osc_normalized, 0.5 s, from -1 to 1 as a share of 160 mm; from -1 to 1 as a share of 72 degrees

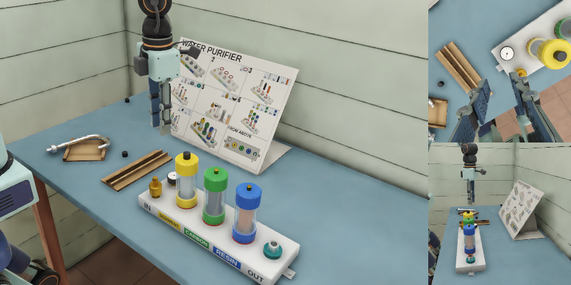R 376 -196 1048, 0 0 -100, -32 -95 0, 35. Base. Camera -163 -768 1471, 68 52 -52, 63 -78 4

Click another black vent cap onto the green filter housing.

[0.125, 0.618, -0.306, 0.000, -0.001, 0.030, 0.49, 0.000, 0.000, 0.000]
